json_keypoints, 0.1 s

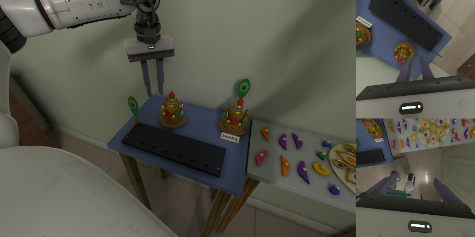R 404 -175 362, 0 0 -100, 0 -100 0, 128. L 452 403 135, 0 0 -100, -86 52 0, 29. Base. Head 38 43. Camera 135 51 437, 58 46 -68, 62 -78 0
{"right": {"points": [404.5, -174.9, 481.8, 404.4, -100.8, 361.9, 404.4, -248.8, 361.8]}, "left": {"points": [451.4, 402.7, 254.6, 430.5, 415.8, 134.6, 472.8, 390.3, 134.6]}, "base": [0.0, 0.0, 0.000], "head": [0.671, 0.746]}

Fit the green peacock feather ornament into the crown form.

{"right": {"points": [404.3, -174.6, 482.0, 404.3, -100.6, 362.0, 404.3, -248.6, 362.0]}, "left": {"points": [424.0, 416.5, 271.6, 400.0, 422.5, 151.6, 448.1, 411.3, 151.6]}, "base": [-0.1, 0.0, 0.000]}
